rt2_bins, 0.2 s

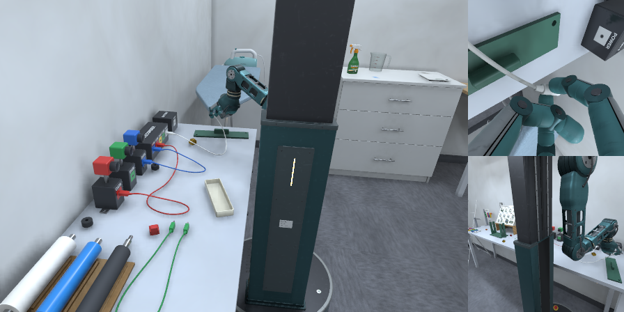R 276 326 95, 39 58 -71, 41 58 70, 20, tips 0 29 106, 11 6 151, -11 6 151. Base. Camera -1115 120 596, 89 7 -45, 10 -99 4

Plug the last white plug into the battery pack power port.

0 138 139 130 119 118 173 247 128 128 128 128 128 128 128 128 128 128 128 128
